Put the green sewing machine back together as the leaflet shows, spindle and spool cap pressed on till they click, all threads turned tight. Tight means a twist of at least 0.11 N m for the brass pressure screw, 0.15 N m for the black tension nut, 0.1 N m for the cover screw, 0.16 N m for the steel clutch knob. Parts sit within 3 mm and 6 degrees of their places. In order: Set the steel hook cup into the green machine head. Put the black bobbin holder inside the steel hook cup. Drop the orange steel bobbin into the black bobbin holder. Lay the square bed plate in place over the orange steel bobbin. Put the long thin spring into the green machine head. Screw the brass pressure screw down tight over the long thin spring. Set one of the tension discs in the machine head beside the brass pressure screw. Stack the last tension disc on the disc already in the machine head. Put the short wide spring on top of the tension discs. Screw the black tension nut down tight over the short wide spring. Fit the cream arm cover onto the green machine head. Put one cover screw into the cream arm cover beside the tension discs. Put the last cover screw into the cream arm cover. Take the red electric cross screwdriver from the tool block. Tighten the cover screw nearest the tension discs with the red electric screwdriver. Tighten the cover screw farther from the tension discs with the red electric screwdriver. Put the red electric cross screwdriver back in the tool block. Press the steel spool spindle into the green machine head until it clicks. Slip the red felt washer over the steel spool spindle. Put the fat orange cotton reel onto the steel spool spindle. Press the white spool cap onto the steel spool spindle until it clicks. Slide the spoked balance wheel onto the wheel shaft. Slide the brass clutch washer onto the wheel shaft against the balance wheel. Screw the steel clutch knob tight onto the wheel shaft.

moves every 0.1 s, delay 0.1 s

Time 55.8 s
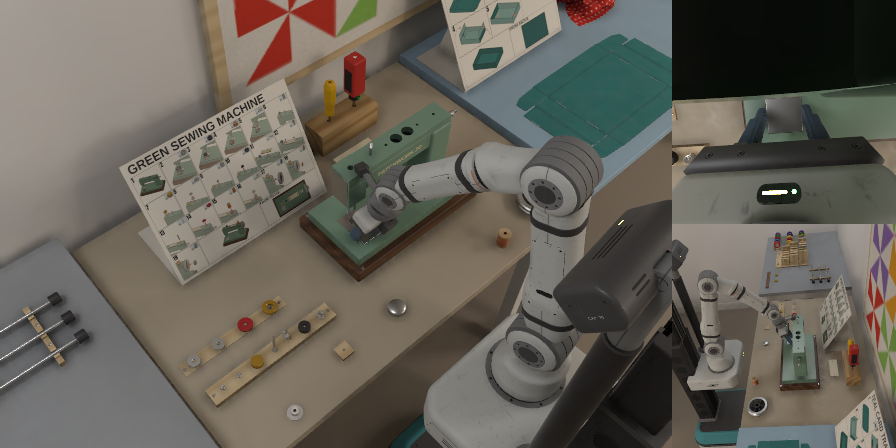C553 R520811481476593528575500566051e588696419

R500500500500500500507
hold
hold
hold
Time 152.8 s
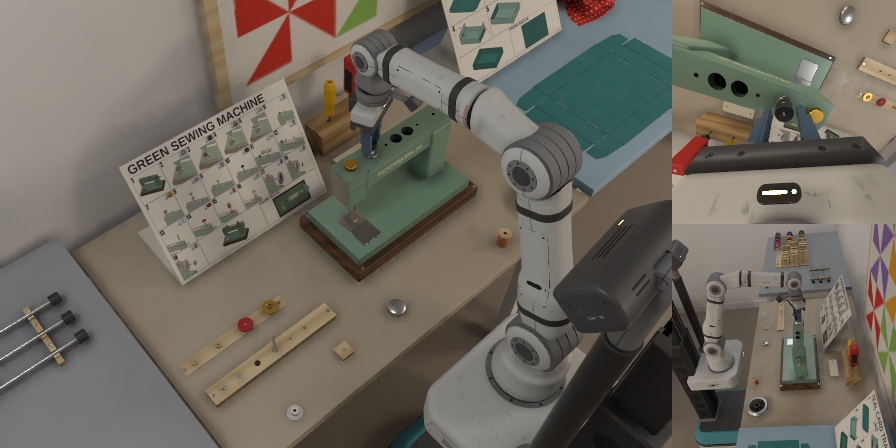C553 R522761498500600500467500406035e583699429

R501499500500441501500
R500499500500440500500
R500500500499441500500
R500501500499441500500
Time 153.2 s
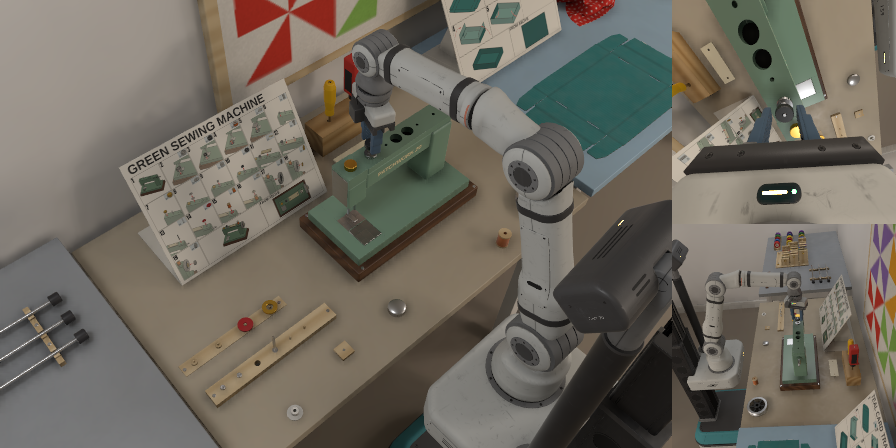C553 R523761498500600500546500411035e584699429

R500500500500441500500
R500500500500440501500
R500500499499441500500
R501500500499441500500
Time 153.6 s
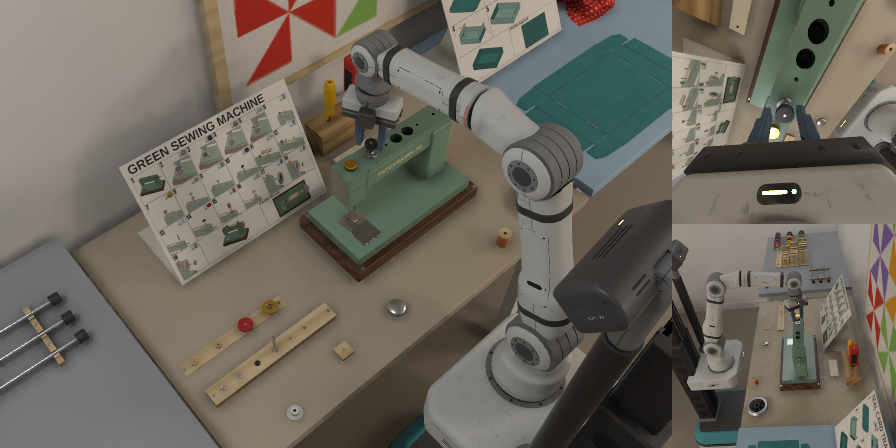C553 R522761498500600500597500474035e584699429

R500499500500441500500
R500499500500441501500
R500500500500441500500
R500500500500441500500
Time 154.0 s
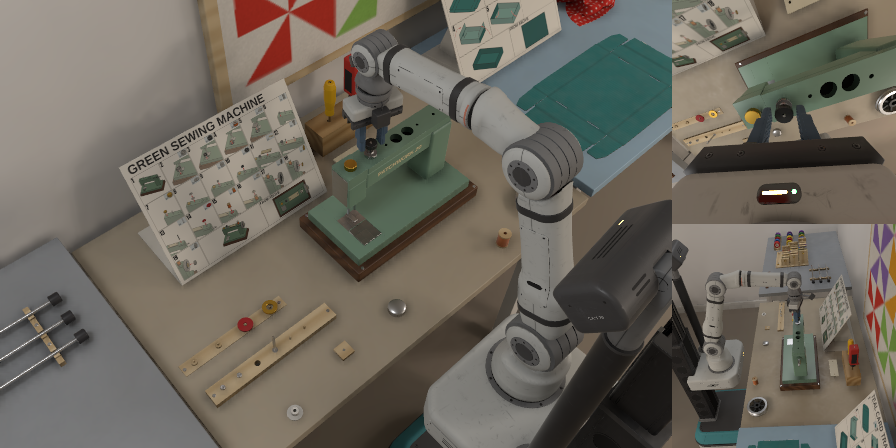C553 R522761498500600500585500553035e584699429

R500500500499440500500
R500500500499440500500
R500500500500441500500
R500500500500441501500
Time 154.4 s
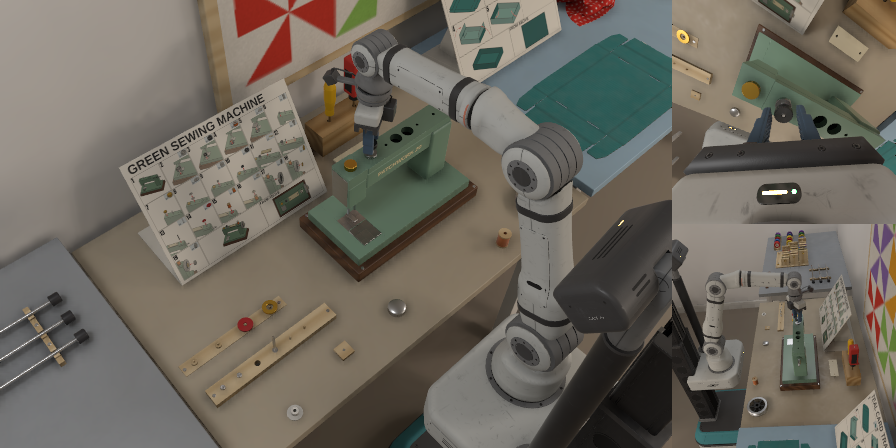C553 R523761498500600500517500599035e583699429

R501499499500441501500
R500500500499441500500
R500500500500441500500
R500500500500441500500
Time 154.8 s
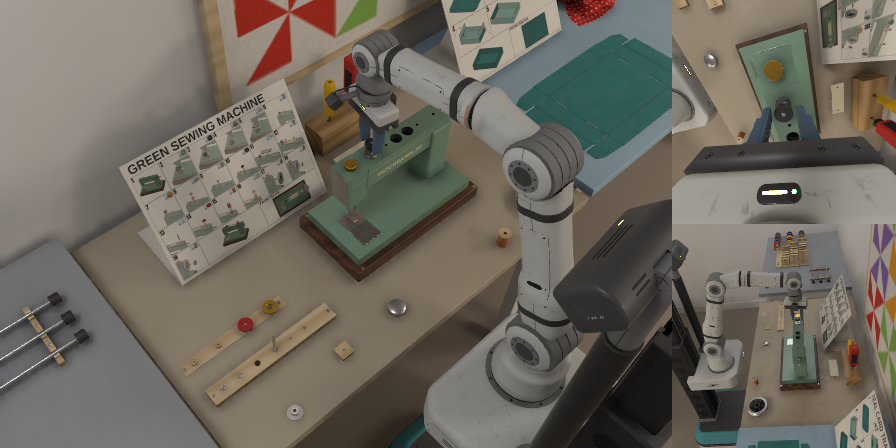C553 R523761498500600500439500579035e584699429

R501499500500441501500
R500499500500440500500
R500500500500442500500
R500500500499448500500
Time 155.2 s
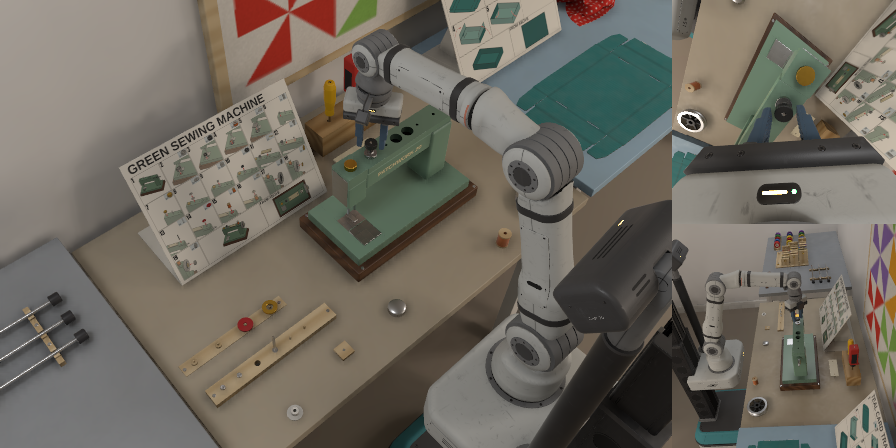C553 R523761498500600500400500508035e584699429

R500500500499458500500
R500500500500475500500
R500500499500490501500
hold
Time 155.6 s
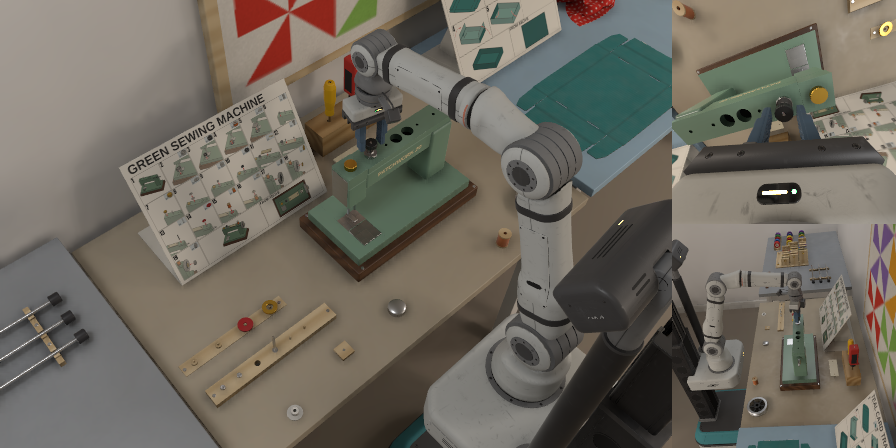C553 R522761498501600500412500452035e583699429

hold
hold
R500500500500501500465
R500500500500503500500
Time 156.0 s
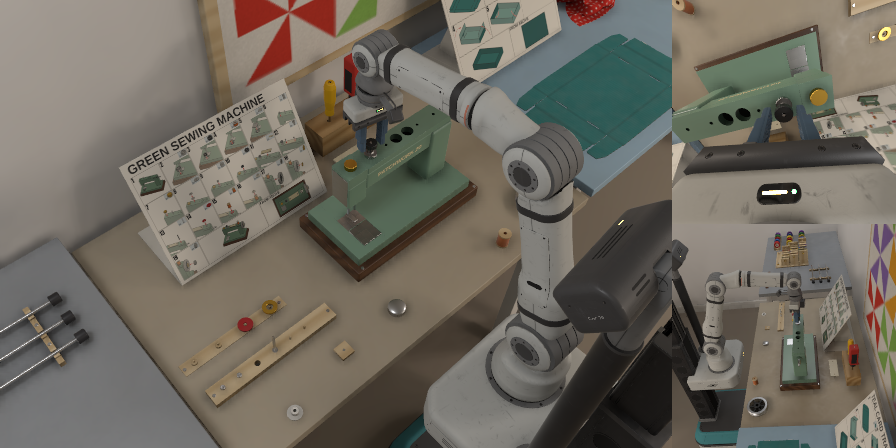C553 R523761498500600500413500450035e584699429

R500500500500512499500
R500500500500525499500
R500500500500543500500
R500500500501556500500
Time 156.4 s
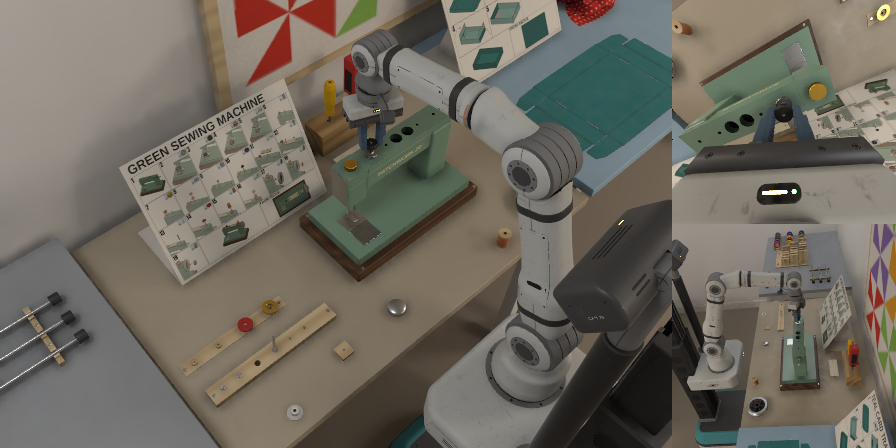C553 R523761498500600499404500472025e583699429

R500500500501562499500
R500500500501564499500
R499500500500564499500
R499500500500564499500
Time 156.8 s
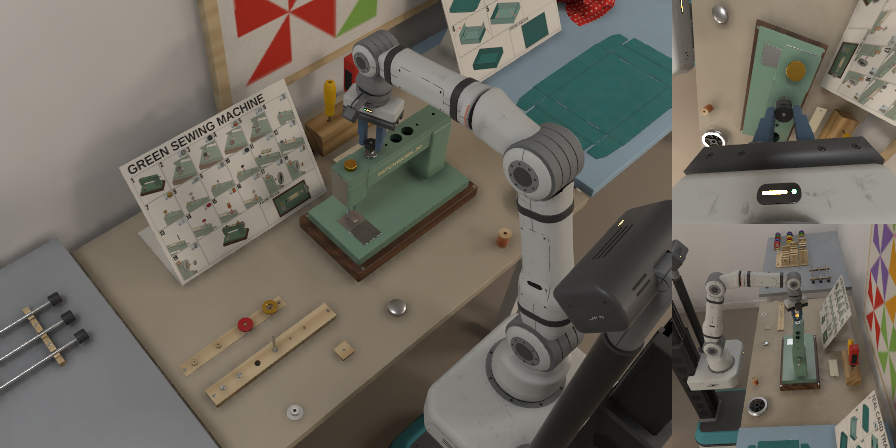C553 R523761498500600500417500556025e584699429

R499500500500564499500
R499500500500564499500
R499500500500564499500
R499500501500564500500
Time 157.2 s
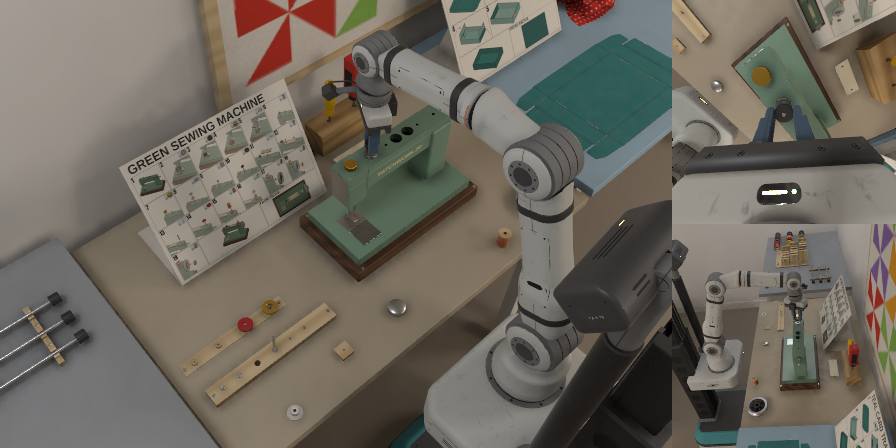C553 R523761498500600500491500600025e584699429

R499500501500564500500
R499500501500564500500
R499500501501564500500
R499500501501565499500
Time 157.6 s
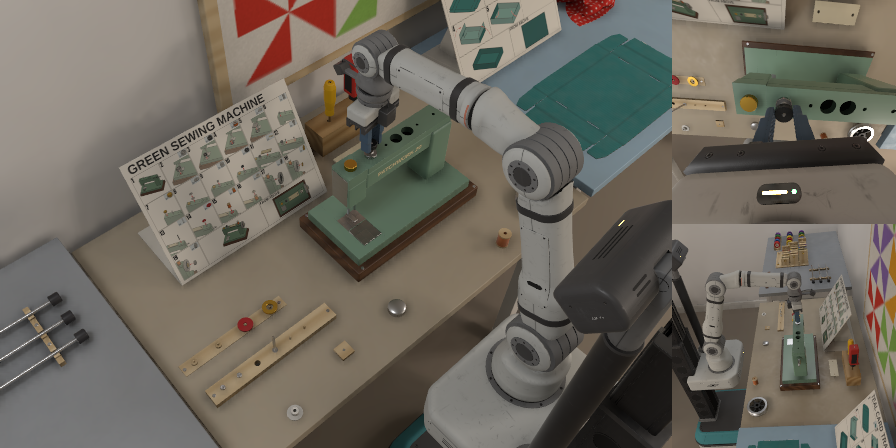C553 R523761498500600499572500569025e584699429

R499500501501565499500
R499500501501564499500
R500500501501564500500
R500500501501564499500
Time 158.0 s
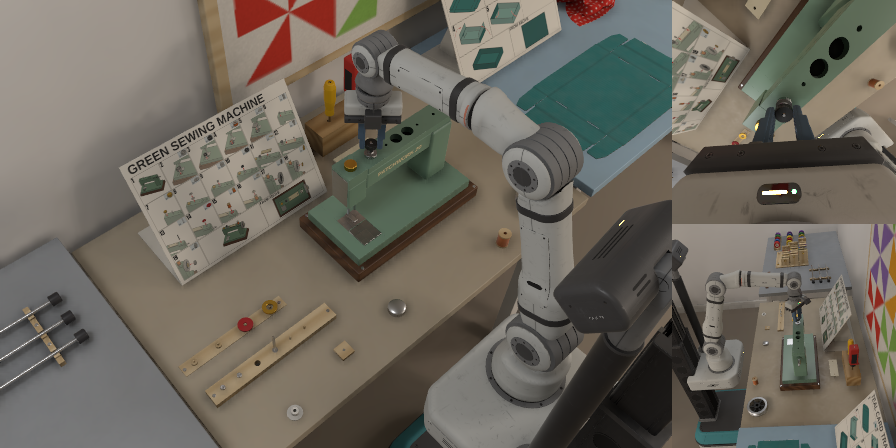C553 R523761498500600499599500486025e584699429

R500500501501564499500
R500500501501564499500
R500500501501564499500
R500500501500564499500
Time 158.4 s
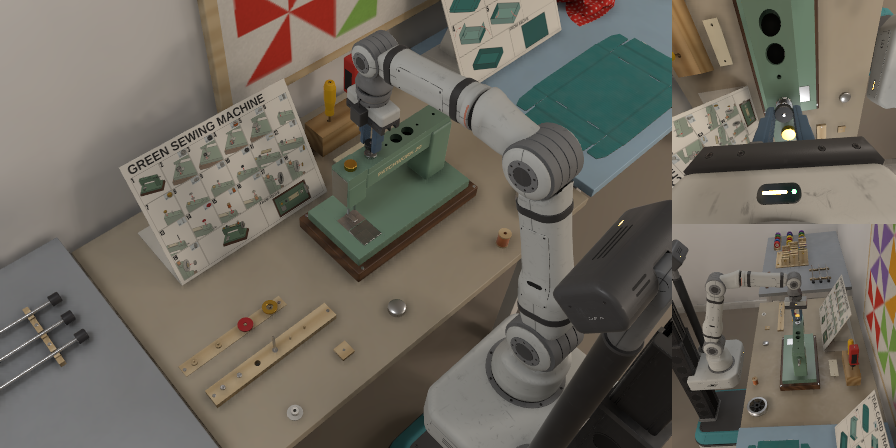C553 R523761498500600500551500414025e584699429

R500500501500564499500
R500500501501563500500
R500500501501555500500
R500500501500543500500
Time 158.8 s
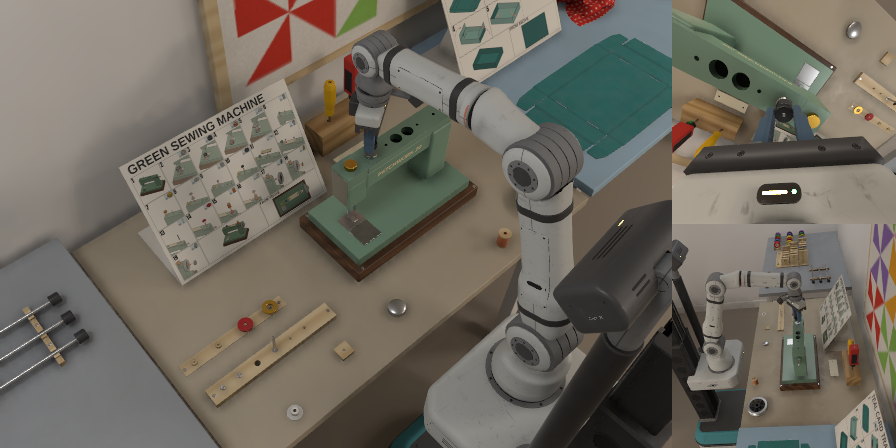C553 R523761498500600500466500406025e584699429

R500500500500525499500
R500500500500510499500
R500500500500502500500
hold
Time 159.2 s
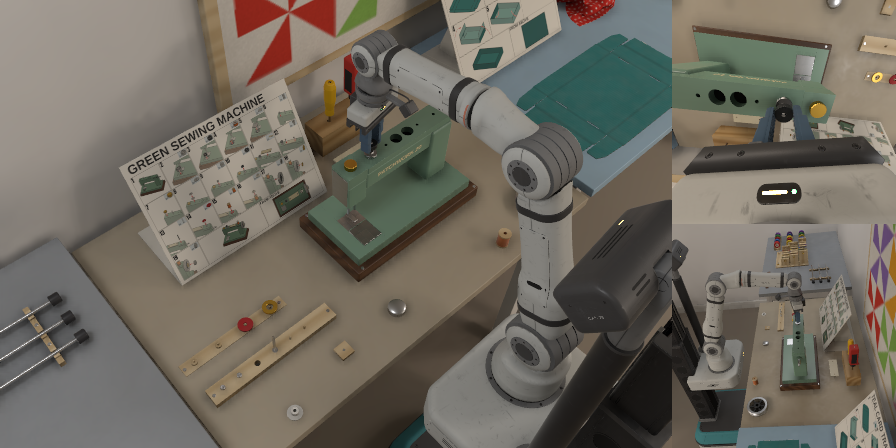C553 R523761498500600500439500421025e583699429

hold
R500500500500500500510
R500500500500498500500
R500500500500489500500
R500500500500477500500
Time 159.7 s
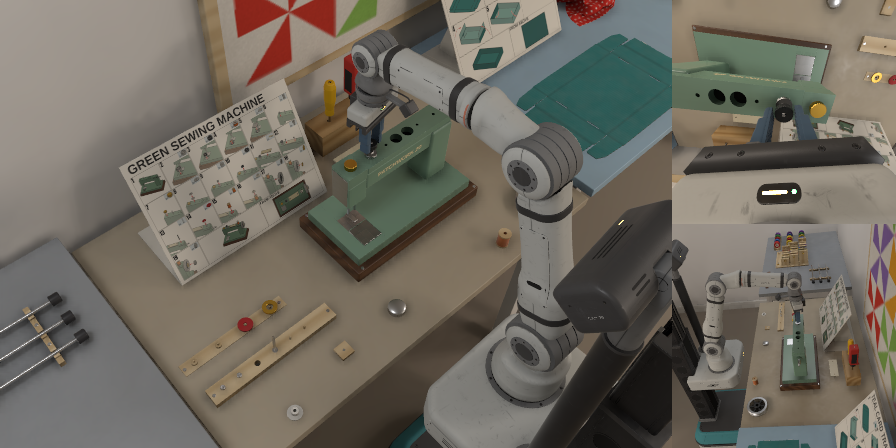C553 R522761498500600499441499420034e583699429

R500500500500461500500
R500499500500449500500
R500499500500442501500
R500500500500441501500
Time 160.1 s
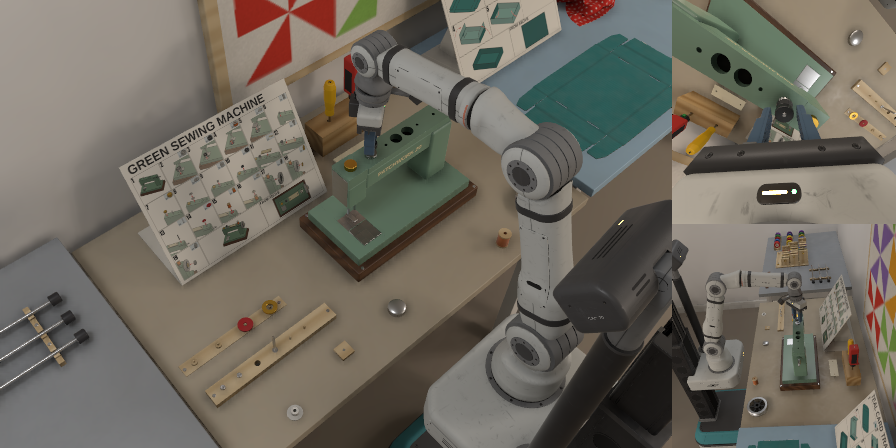C553 R522761498500600500494500400035e583699429

R500500500500441501500
R500500500500441500500
R500500500499440500500
R500500500499440500500
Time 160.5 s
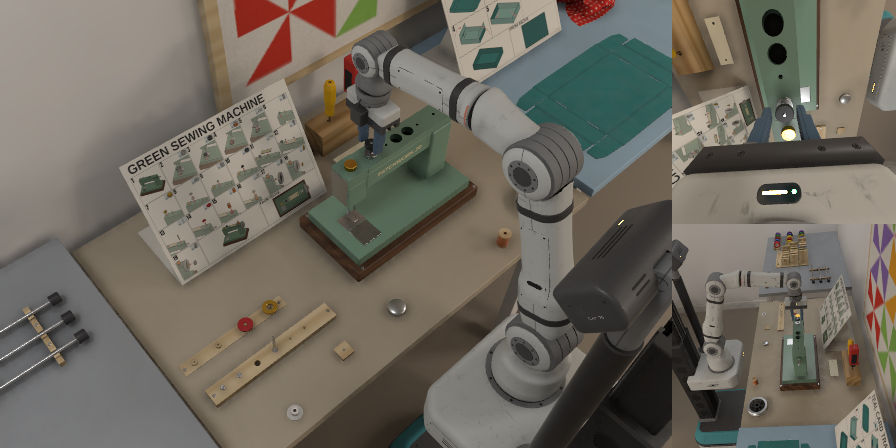C553 R522761498500600500570500428035e584699429

R500500500500441500500
R500499500500441500500
R500499500500441500500
R500500500499440500500
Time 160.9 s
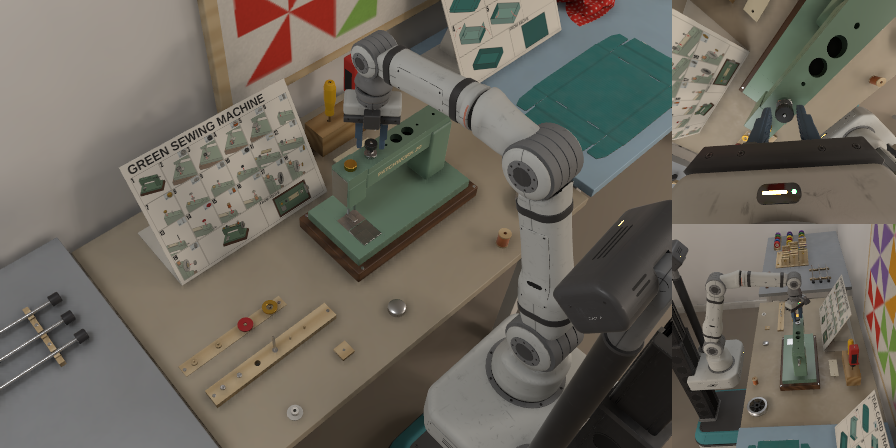C553 R522761498500600500600500504035e584699429

R501500500499440500500
R501500500499441501500
R500500500500441501500
R500500500500441500500
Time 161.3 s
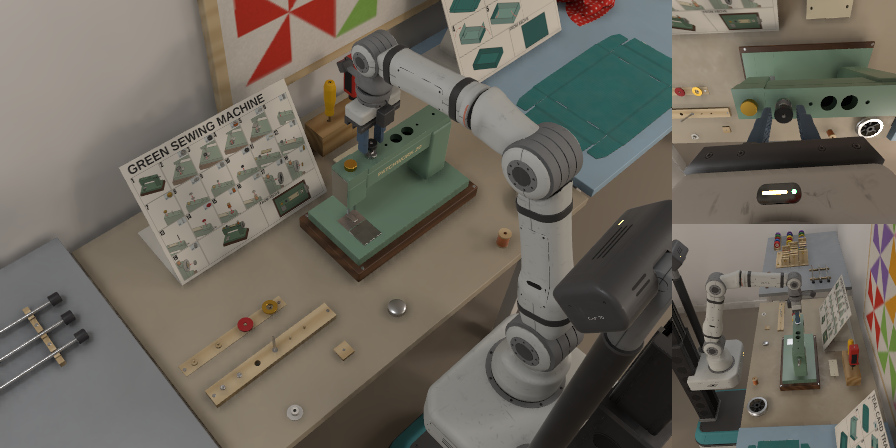C553 R523761498500600500565501576035e583699429

R500500499500441500500
R500500500499441500500
R500499500500440500500
R500499500500440500500
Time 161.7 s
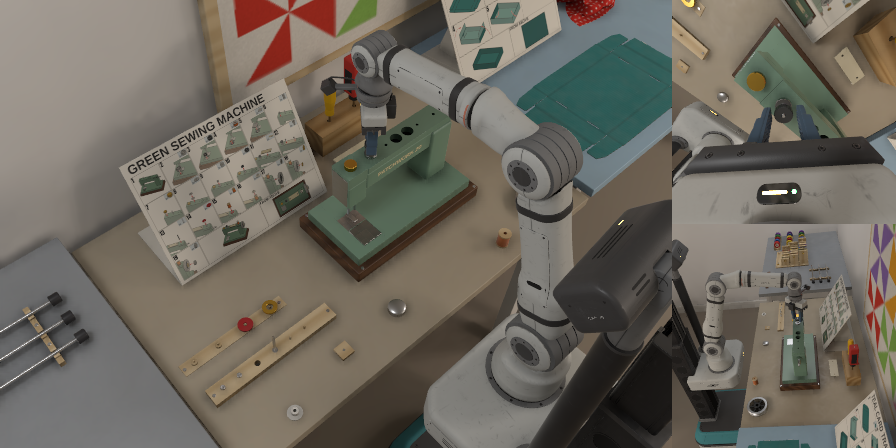C553 R523761498500600500487500599035e583699429

R500500500500441501500
R500500500499441501500
R500500500500441500500
R500500500500441500500
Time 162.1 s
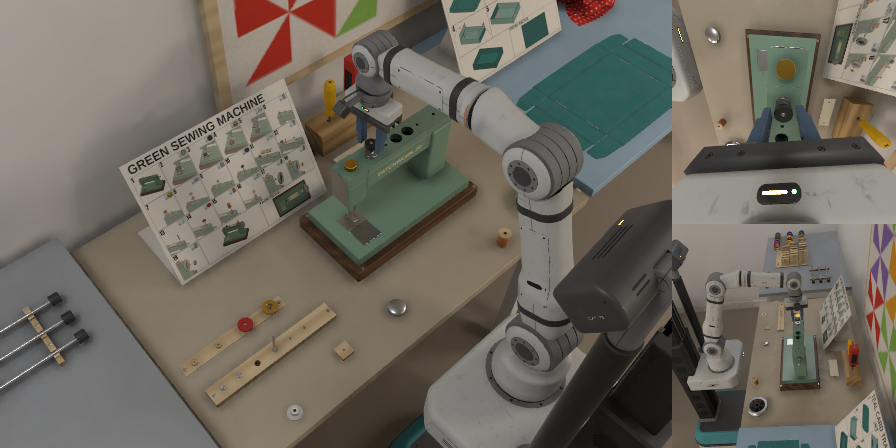C553 R523761498500600500418500557035e584699429

R500500500500441500500
R501500500499442501500
R500500500499448501500
R500500500500457500500
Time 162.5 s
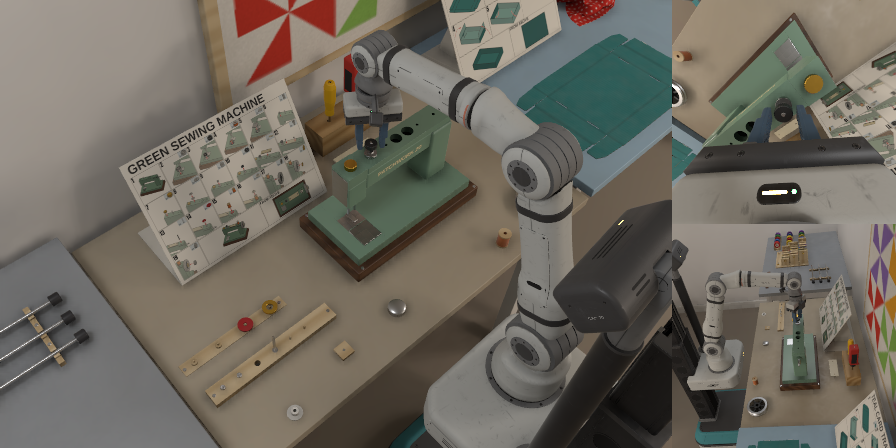C553 R523761498500600500402500479035e583699429

R500499500500474500500
hold
hold
hold
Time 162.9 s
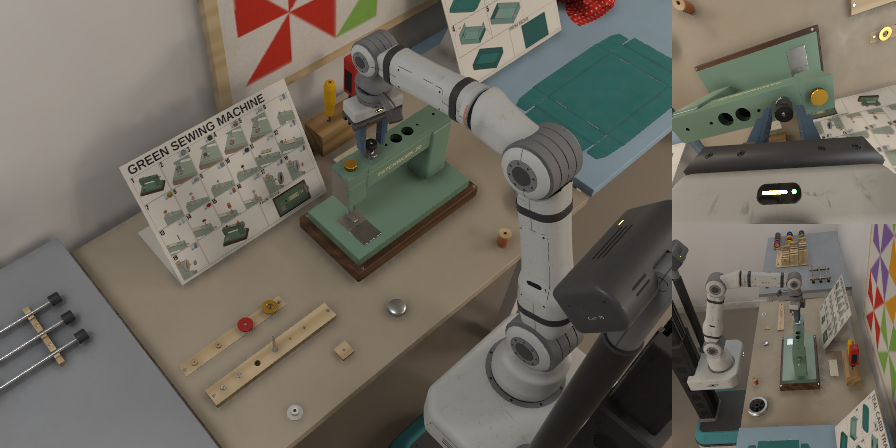C553 R523761498500600500413500450035e583699429

hold
R500500500500500500465
R500500500500503500500
R500500500500513500500
R500500500501526500500
R500500500501542500500
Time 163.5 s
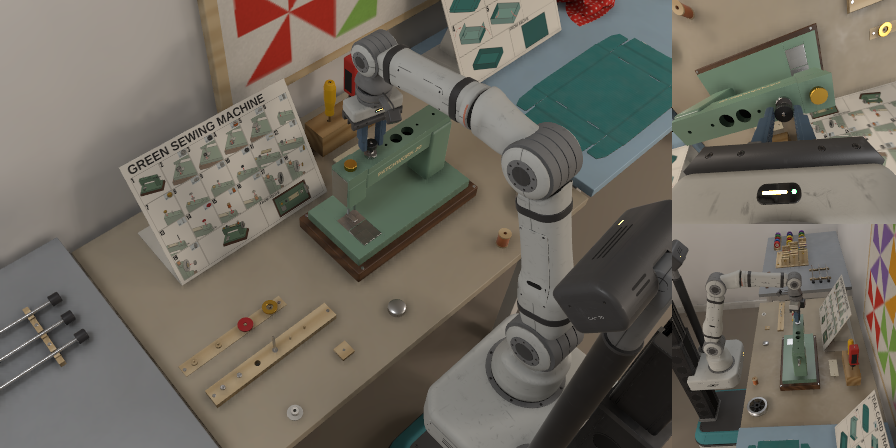C553 R522761498500600499410500457026e583699429

R500500500500555500500
R500500500500562499500
R500500500500564499500
R499500500500564499500
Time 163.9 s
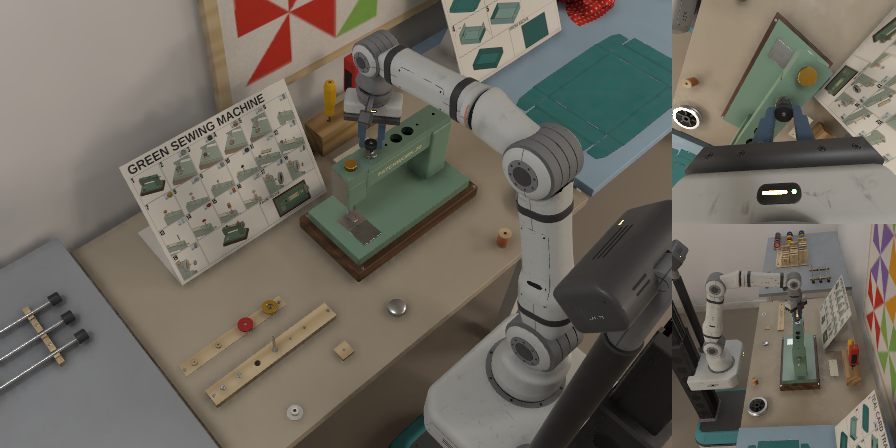C553 R523761498500600500403500525025e584699429

R499500500500564499500
R499500500500564499500
R499500500500564499500
R499500500500564499500
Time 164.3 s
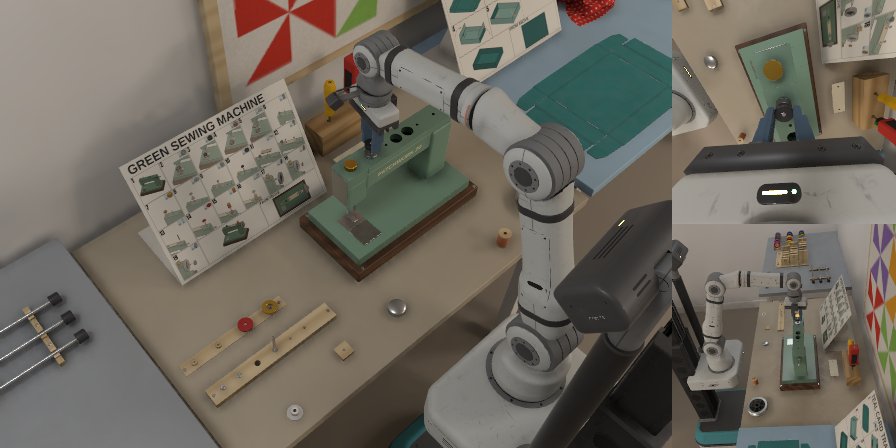C553 R523761498499600500459500591025e584699429

R499500500500564499500
R498500501500564499500
R499500501500564500500
R499500501501564500500
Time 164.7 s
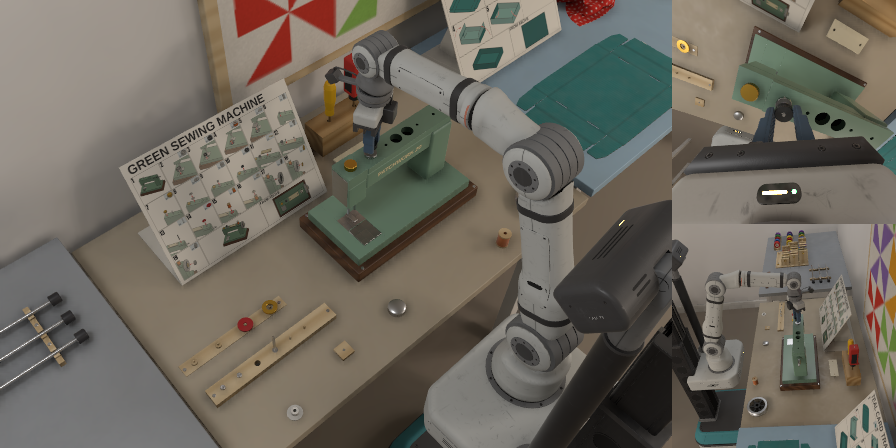C553 R523761498500600500546500589025e584699429

R499500501501565500500
R499500502501565499500
R499500502501564499500
R499500502501564499500
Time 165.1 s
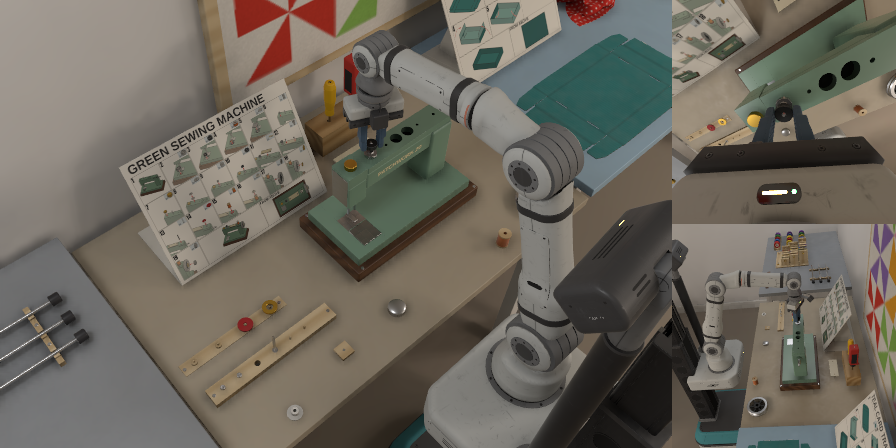C553 R523761498500600499598500519025e584699429

R500500502501564499500
R500500502501564499500
R500500502501564499500
R500500501501564498500
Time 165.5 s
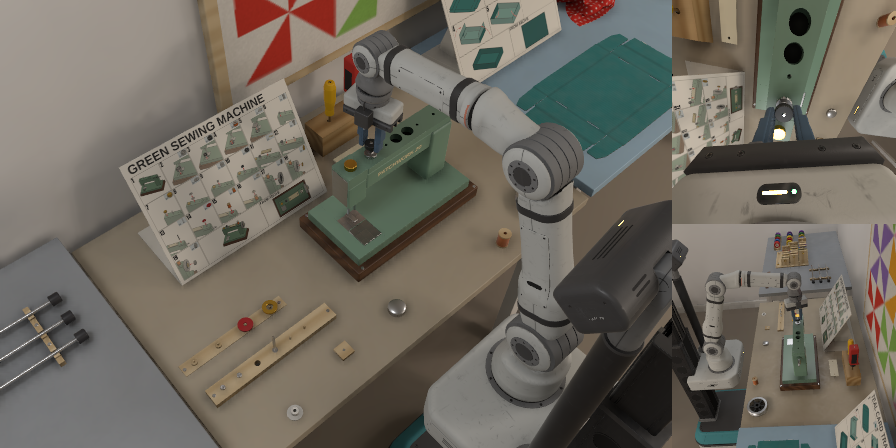C553 R522762498499600499576500435025e584699429

R500500501501564498500
R501500501500564499500
R501500501500562500500
R501500501500555500500
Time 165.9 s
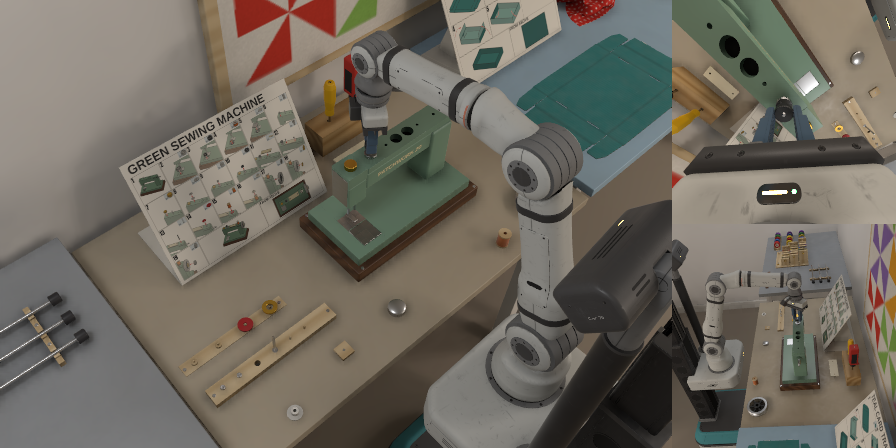C553 R522762498500600500497500400025e584699429

R501500500500544499500
R501500500500526499500
hold
hold
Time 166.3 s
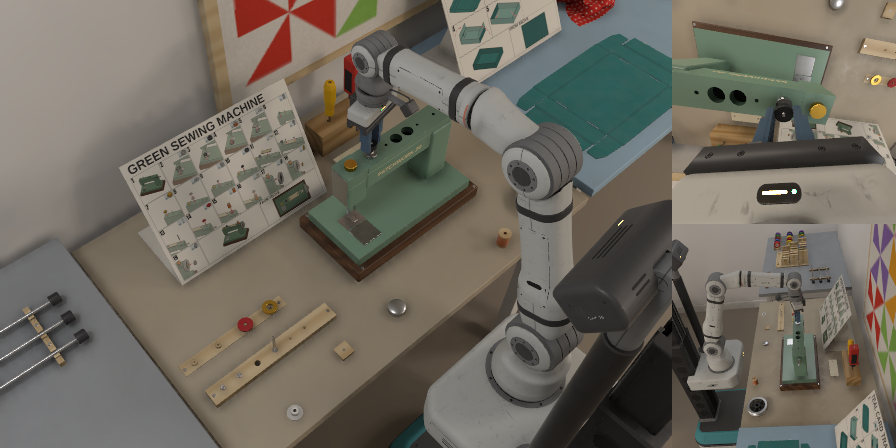C553 R522762498500600500440500420025e583699429

hold
R500500500500500500510
R500500500501498500500
R500500500501489500500
R500500500500477500500
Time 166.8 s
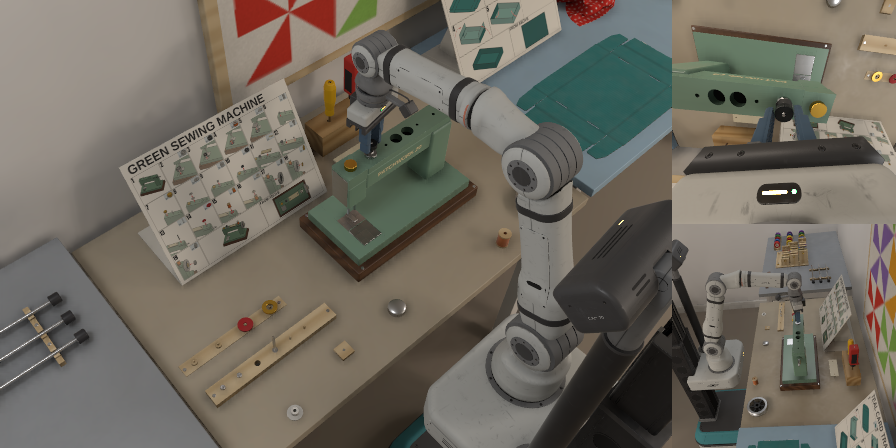C553 R522762498500600500439500420032e584699429

R500500500499461500500
R500500500499449500500
R500500500500442500500
R500500500500441501500
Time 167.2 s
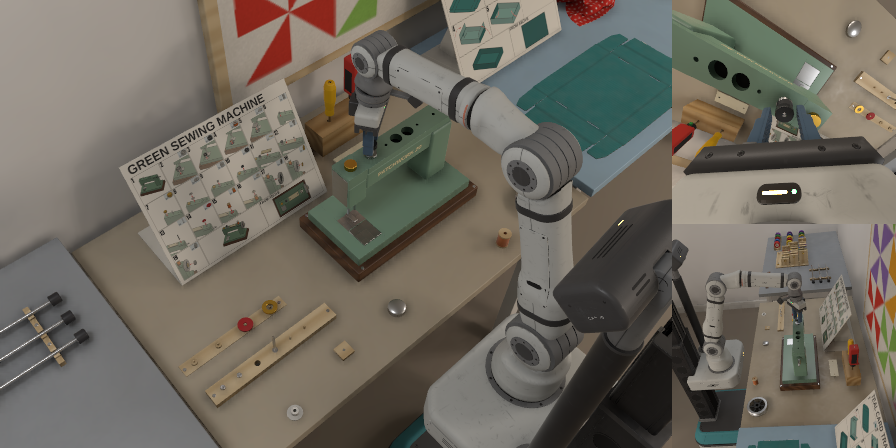C553 R522762498500600499484500401035e583699429

R500500500500441501500
R501499500500441500500
R500499500500440500500
R500500500499440500500
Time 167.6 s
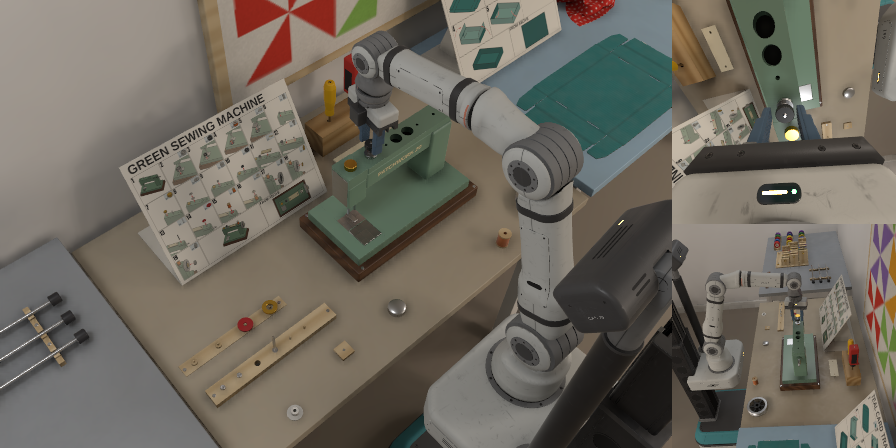C553 R523762498500600500562500422035e584699429

R500500500499441500500
R500500500499441500500
R500499499500441501500
R500500500500440501500
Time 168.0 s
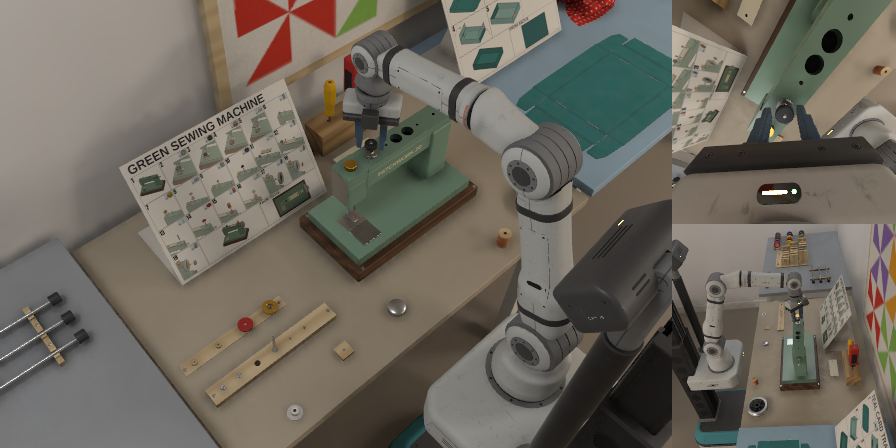C553 R522762498500600500600500493035e583699429

R501500500500440500500
R500500500500441500500
R500500500499441500500
R500500500499441500500
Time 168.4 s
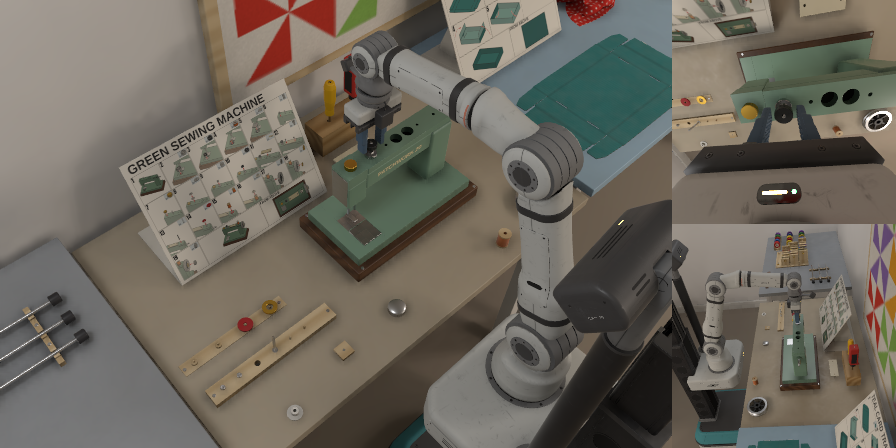C553 R522762498500600500572500569035e584699429

R500500500500441500500
R500500500500441501500
R500499499500440501500
R500500500500440500500
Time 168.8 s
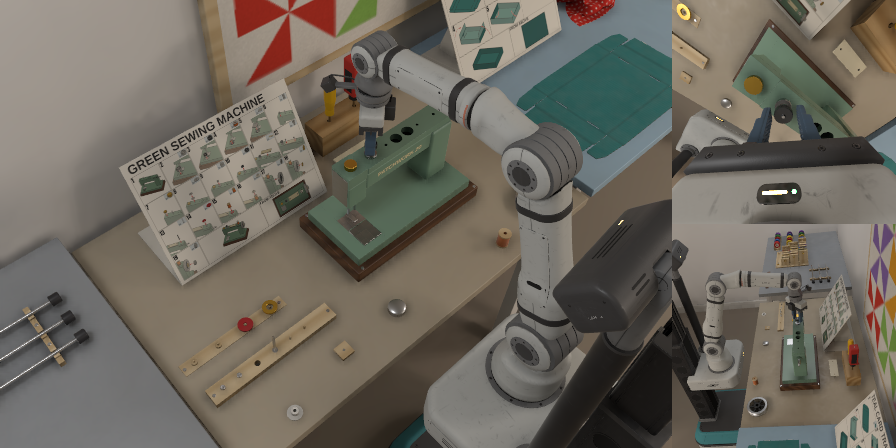C553 R522762498500600500497500600035e584699429

R500500500500441500500
R500500500500441500500
R500500500500441500500
R500500500500441500500
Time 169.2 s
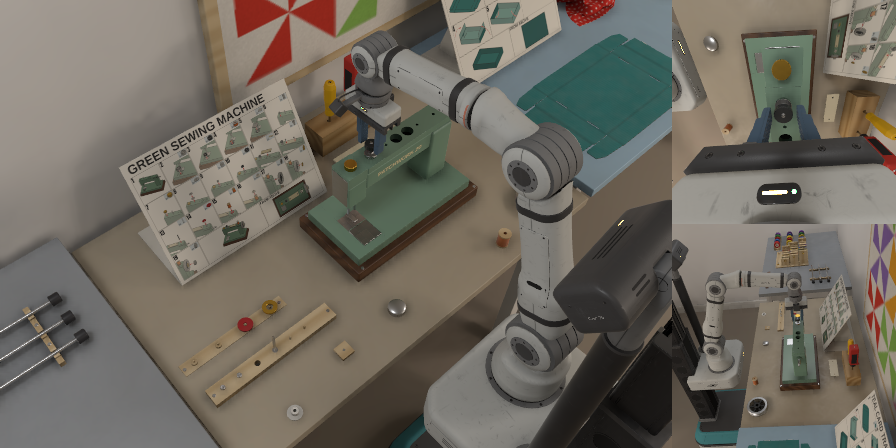C553 R522762498500600500424500565035e583699429

R501499500499441500500
R501499500499442501500
R500500500499448501500
R500500500500457501500
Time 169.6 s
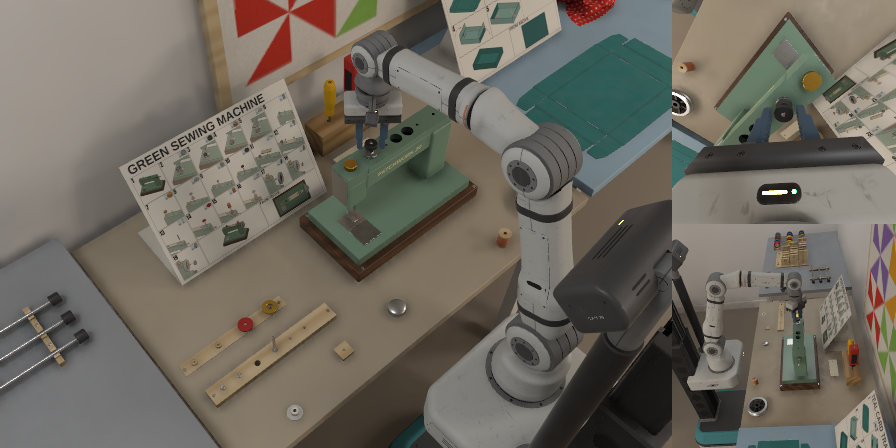C553 R523762498500600500401500489035e583699429

R500500500500475500500
R500500500500490500500
hold
hold
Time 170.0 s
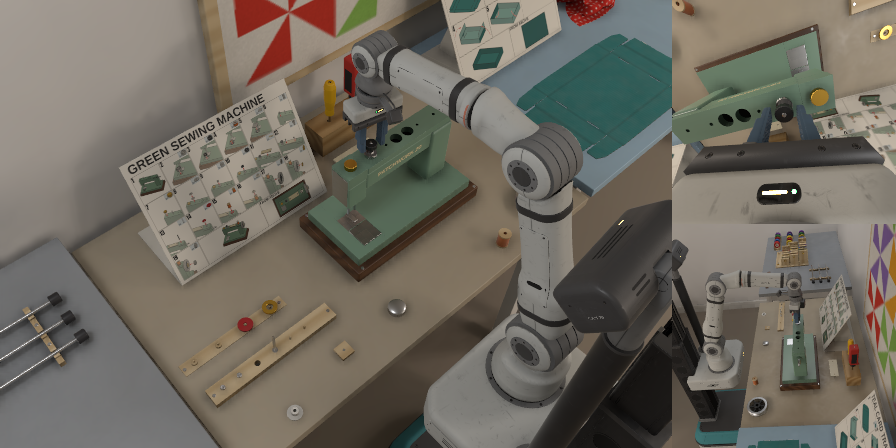C553 R523762498500600500413500450035e583699429

hold
R500499500500501500465
R500499500500503500500
R500500500500513500500
R500500499500525500500
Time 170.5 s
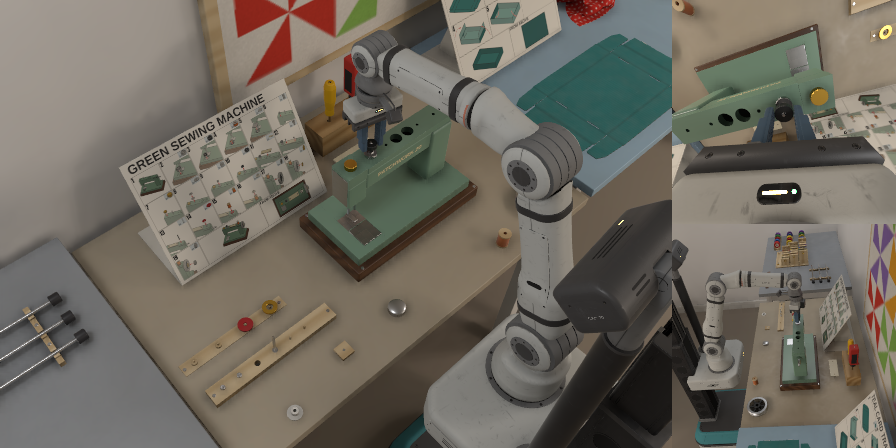C553 R522762498500600500412500452027e583699429

R500500499501542500500
R500500499501556499500
R500500499500563499500
R500500499500564499500
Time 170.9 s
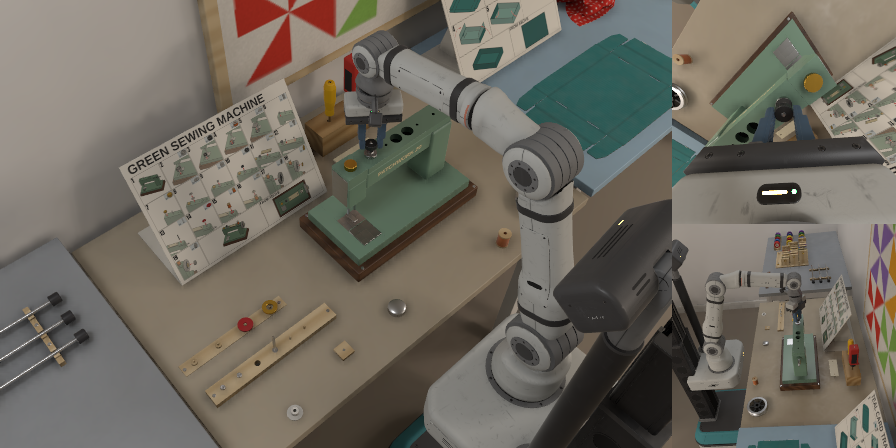C553 R523762499500600500400500503026e584699429

R499500499500564499500
R499500499500564499500
R499500500500564499500
R499500500500564499500
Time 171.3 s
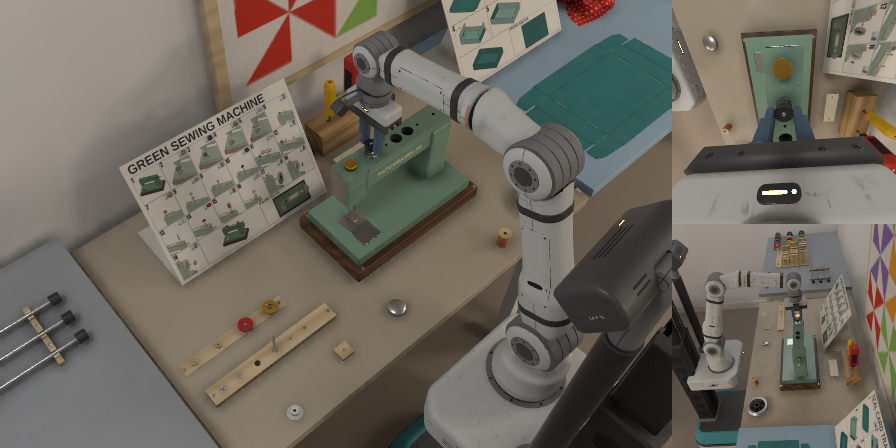C553 R523762498500600500440500580026e584699429

R498500500500564500500
R498500500500564500500
R498500501500565500500
R498500501500565500500
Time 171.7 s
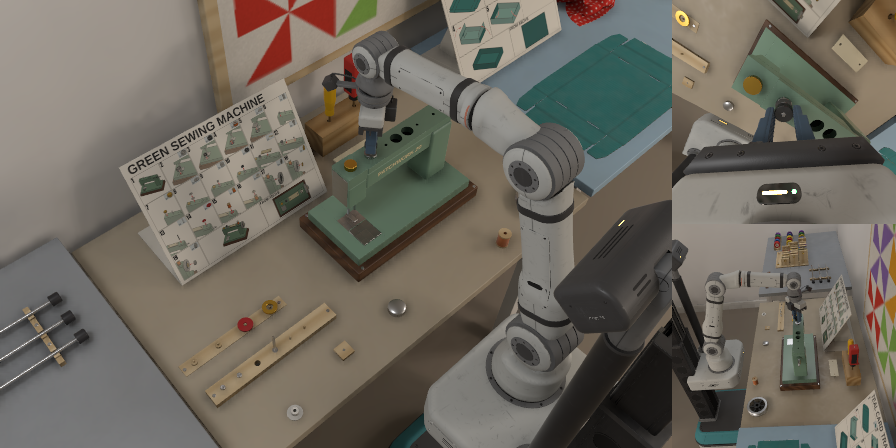C553 R523762498500600500525500597026e584699429

R498500501501564500500
R499500501501564499500
R499500502501564499500
R499500502501564499500
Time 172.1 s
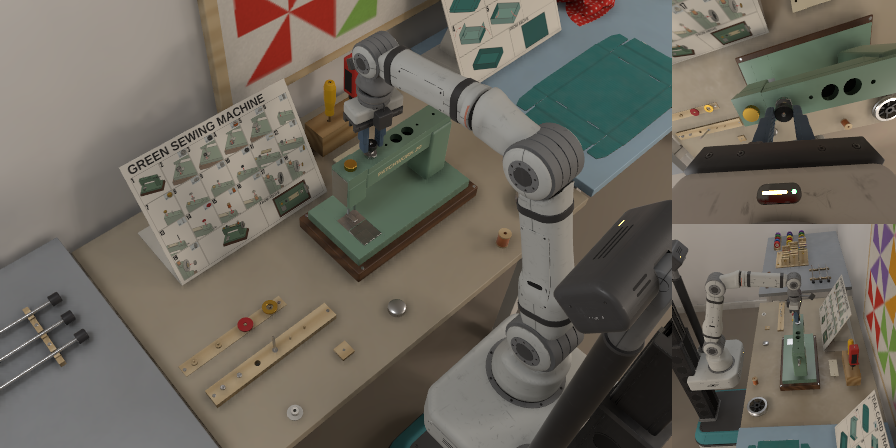C553 R523762498500600499591500541026e584699429

R499500502501564499500
R500500502501565499500
R500500502501565499500
R500500502501564499500
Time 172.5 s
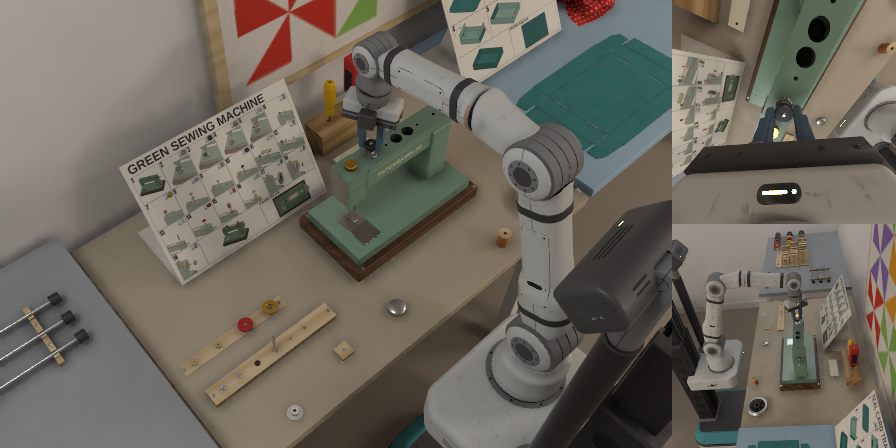C553 R522762498499600499589500454026e584699429

R500500502501564499500
R501500501500564499500
R501500501500564499500
R501500501500563499500
